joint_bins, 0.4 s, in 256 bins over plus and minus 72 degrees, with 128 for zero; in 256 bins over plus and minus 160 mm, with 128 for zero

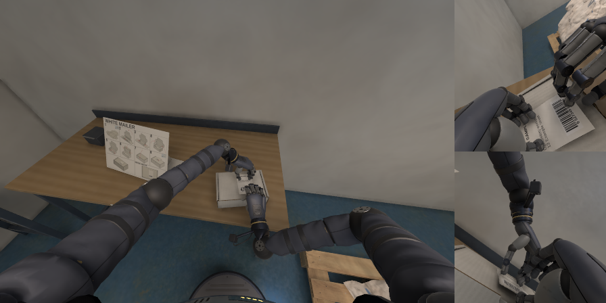R joints 45 31 -115 100 -59 -93 121, 476 -93 911, 84 6 -54, 54 4 84, 29, tips 15 21 124, 21 65 126, 4 65 126, -12 65 122, -28 68 109. L joints 54 0 -60 46 78 -62 -53, 565 -87 892, -9 -2 -100, -11 99 -1, 33, tips 15 -23 124, 21 -71 126, 4 -71 125, -13 -72 121, -28 -74 109. Torso joints 815. Base. Head 0 46. Camera 128 0 1528, 70 0 -72, 0 -100 0

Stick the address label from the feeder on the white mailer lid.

124 131 126 134 123 123 125 75 128 130 128 128 131 127 128 132 128 128 133 128 128 132 128 128 128 128 128 128 128 128 98 128 128 128 128 128 128 128 127 128 128 128 128 128 128 128 128 128 128 128 128 128
